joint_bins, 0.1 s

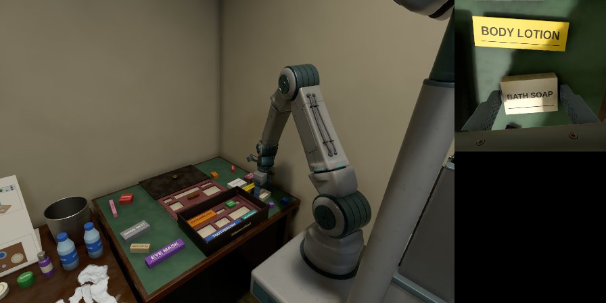R joints 13 31 -9 122 10 27 -39, 453 -150 24, 0 0 -100, 15 -99 0, 78. Torso joints 447. Base. Camera -130 566 638, 69 -59 -41, -64 -77 2

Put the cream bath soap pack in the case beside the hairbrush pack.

128 128 128 128 128 128 128 142 128 128 128 128
